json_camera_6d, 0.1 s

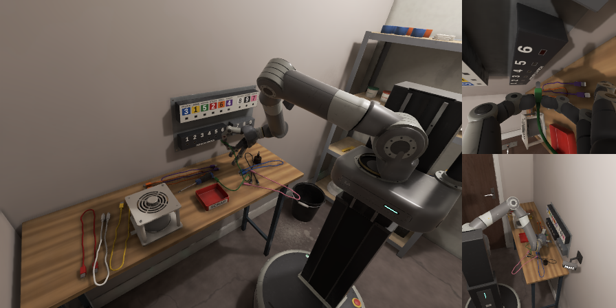R -36 -60 1135, -96 24 17, 30 75 59, 7, tips 0 -17 157, 30 113 166, 0 13 160, -30 126 155. Base. Camera 1562, 7 -83 -55
{"arm": {"position": [-0.036, -0.060, 1.135], "rotation": [-0.014, -0.617, 0.787, 0.296, 0.749, 0.593], "gripper": 0.007, "thumb": [0.000, -0.017, 0.157], "index": [0.030, 0.113, 0.166], "middle": [0.000, 0.013, 0.160], "ring": [-0.030, 0.126, 0.155]}, "base": [0.000, 0.000, 0.000]}

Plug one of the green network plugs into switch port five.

{"arm": {"position": [-0.040, -0.062, 1.138], "rotation": [-0.011, -0.600, 0.800, 0.237, 0.776, 0.585], "gripper": 0.000, "thumb": [0.000, -0.008, 0.152], "index": [0.030, 0.118, 0.162], "middle": [0.000, 0.000, 0.153], "ring": [-0.030, 0.126, 0.155]}, "base": [0.000, 0.000, 0.000]}
